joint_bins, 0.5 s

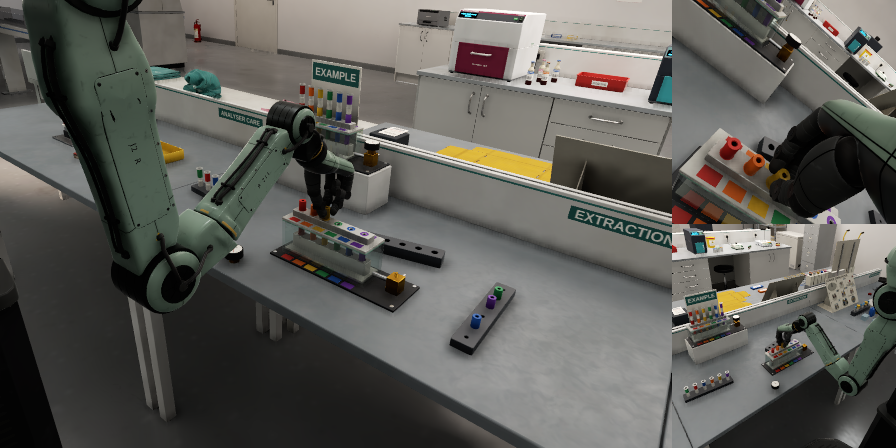R joints -13 0 125 -1 -85 1, 543 119 139, 7 1 -100, 98 19 7, 4, tips 19 45 148, 31 69 149, 8 69 149, -14 52 67. Torso joints 705. Base. Camera -92 -591 587, 61 65 -45, 75 -66 5

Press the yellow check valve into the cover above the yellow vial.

128 125 122 128 136 128 0 129 129 127 128 128 128 128 128 128 128 128 128 128 128 128 128
